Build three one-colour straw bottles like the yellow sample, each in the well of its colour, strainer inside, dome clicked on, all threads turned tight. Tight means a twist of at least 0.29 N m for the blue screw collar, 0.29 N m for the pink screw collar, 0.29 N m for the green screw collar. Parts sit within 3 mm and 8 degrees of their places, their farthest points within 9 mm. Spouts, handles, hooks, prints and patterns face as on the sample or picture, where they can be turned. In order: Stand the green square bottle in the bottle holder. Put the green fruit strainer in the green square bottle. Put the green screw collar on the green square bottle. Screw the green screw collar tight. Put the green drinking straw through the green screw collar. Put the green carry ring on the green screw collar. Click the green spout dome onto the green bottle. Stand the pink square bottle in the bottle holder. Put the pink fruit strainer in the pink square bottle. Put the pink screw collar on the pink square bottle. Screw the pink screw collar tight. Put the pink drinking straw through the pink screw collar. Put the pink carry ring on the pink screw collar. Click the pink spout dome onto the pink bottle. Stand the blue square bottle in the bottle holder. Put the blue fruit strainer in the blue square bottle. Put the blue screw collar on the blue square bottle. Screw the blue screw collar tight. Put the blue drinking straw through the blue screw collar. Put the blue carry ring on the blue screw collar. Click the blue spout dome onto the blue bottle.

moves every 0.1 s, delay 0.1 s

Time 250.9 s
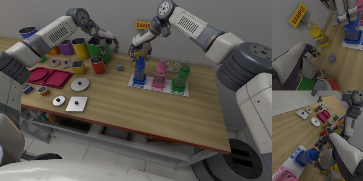C552 R505592376501600498400501503051t515513624i524579625m506579625r490542557l478541552e568549309 L465602400500600500420500440054t515488624i524419626m506418625r490460566l478461559e400564320

R533468483500509500500r500499503l500500504 L522532502e513511505
R543481477500510500500r500500502l500499502 L514525502e509509503
R549491474500511500500r500500502l500500502 L506515500
R549495474500511501500
R549497473500511501500r500500502 L500500500
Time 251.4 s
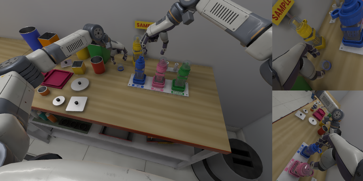C552 R522578367501600499402501518058t515510624i524583625m506583625r490540563l478540557e592543301 L475616401500600500420500440054t515488624i524419626m506418625r490460566l478461559e406570322

R549500473500511500500r500500502l500500502e551500464
R550502474500511500500e546500463
R549503474500511500500e541501462
R549503474499511500500l501499501e538504459
R549504473499511500500e534503458
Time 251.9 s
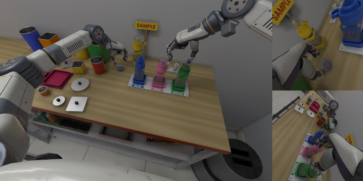C552 R547578354500600500407500537058t515510624i524583625m506583625r490540566l478540559e618545283 L475617401500600500420500440054t515488624i524419626m506418625r490460566l478461559e406570322

R549504474500511500500e532503454
R549504474500511500500
R549505474500511500500
R549506474500511500500
R549508474500511500500
